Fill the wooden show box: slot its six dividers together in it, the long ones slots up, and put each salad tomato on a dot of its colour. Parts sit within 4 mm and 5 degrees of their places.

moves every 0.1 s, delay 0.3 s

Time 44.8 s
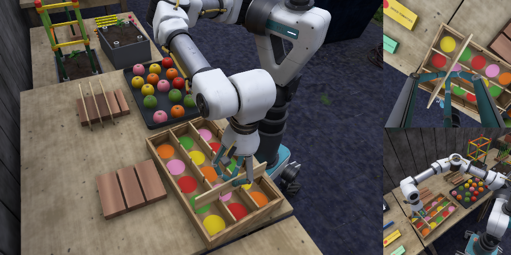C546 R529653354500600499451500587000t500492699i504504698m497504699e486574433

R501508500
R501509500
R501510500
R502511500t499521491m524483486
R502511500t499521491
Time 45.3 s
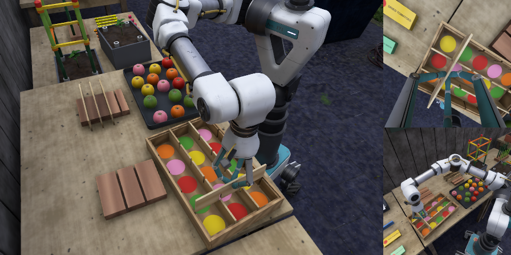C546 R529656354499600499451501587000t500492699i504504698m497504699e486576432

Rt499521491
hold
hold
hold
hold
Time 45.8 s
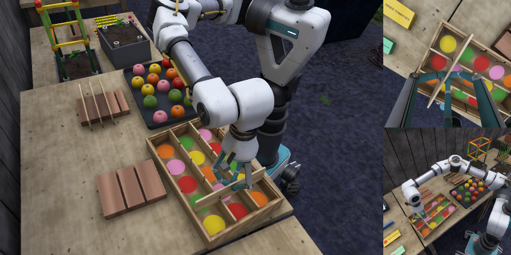C546 R529659353500600499451501587000t500492698i504504698m497505699e486577432

R501500500
R502496501
hold
R502496500
hold
R502498500
R502500500
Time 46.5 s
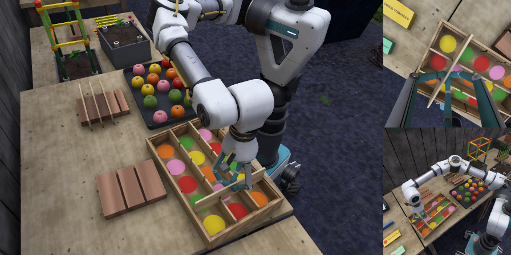C546 R529659354499600499451501587000t500492698i504504698m497504699e486577432

R501502501
R501504501
R501506501
R501508500
R501509500
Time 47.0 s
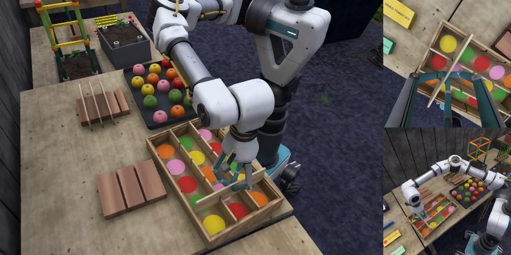C546 R529659353499600499451501587000t500492698i504504698m497504699e486577432

hold
hold
hold
hold
hold
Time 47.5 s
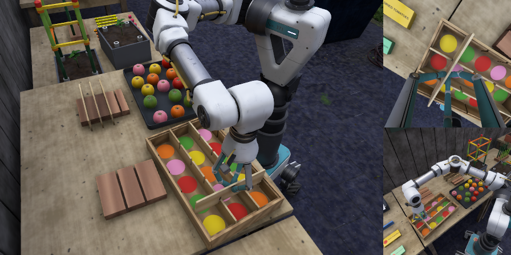C546 R529660354500600499451501587000t500492698i504504698m497504699e486578432

R501500500
R501496500
hold
R502496501
hold
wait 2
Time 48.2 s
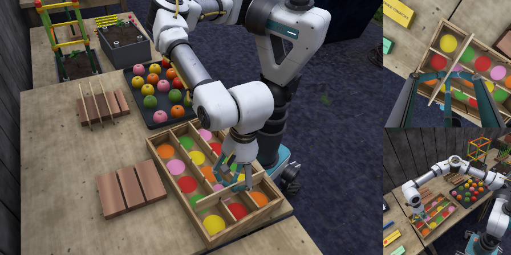C546 R529660354499600499451501587000t500492698i504504698m497504699e486578432

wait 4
R502499500501500501500
hold
R501498500
R501498500t499521492
Rt499521492
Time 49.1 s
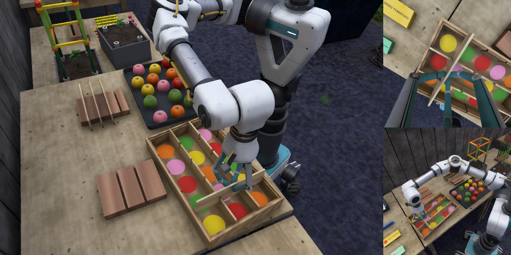C546 R529660354499600500451500587000t500492698i504504698m497504699e486577432

hold
Rt499521491
Rt499521491
Rt499521491
Rt499521491
Rt499521491
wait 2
R502501500
R502503500
R502505501
R501506501
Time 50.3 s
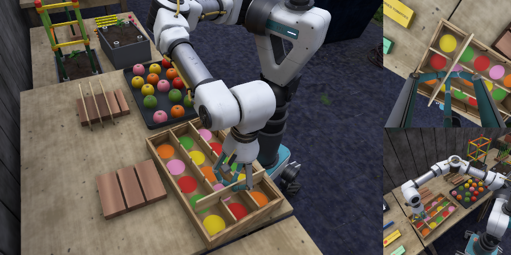C546 R529659354499600500451499587000t500492698i504504698m497504699e487577431

R501507501
R501508500
R501508500t499521492
Rt499521492
Rt499521492
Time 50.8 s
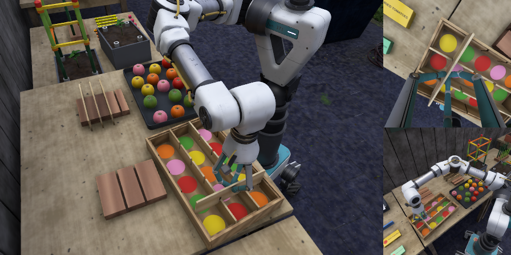C546 R529661354499600500451500587000t500492698i504504698m497504699e487578431

hold
hold
R500500500
R501496500t499521492
R501495501t499521492
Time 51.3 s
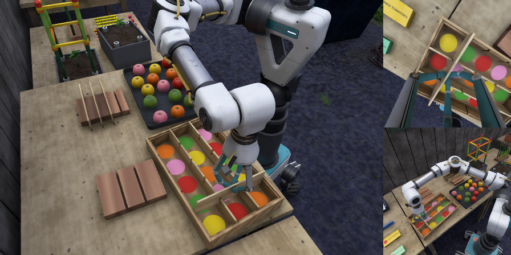C546 R529661354499600500451500587000t500493698i504504698m497505699e487578431

R502495501
Rt499521491
Rt499521491
hold
hold
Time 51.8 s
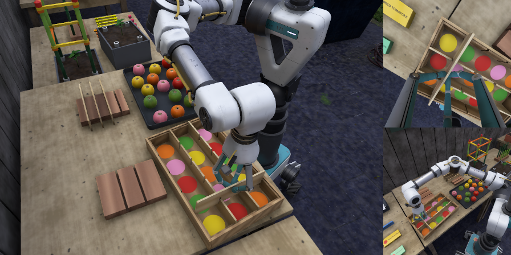C546 R529660354499600500451499587000t500492698i504504698m497504699e487578431

hold
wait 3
R501499500501501500500
hold
hold
hold
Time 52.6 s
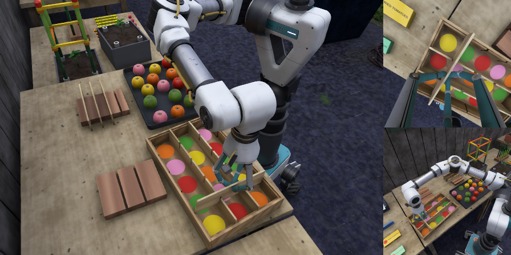C546 R529660354499600500451499587000t500492698i504504698m497504699e487578431

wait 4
R502501501
R502503501
R502505501
R501506500
R501506500e500502500
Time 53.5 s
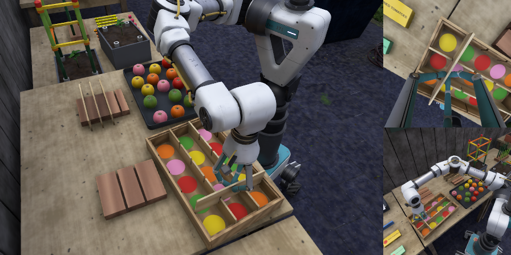C546 R529661354499600501452499588000t500492698i504504698m497504699e487578431

R501508500t499521492
Rt499521492
Rt499521492
R502505501t499521492
hold
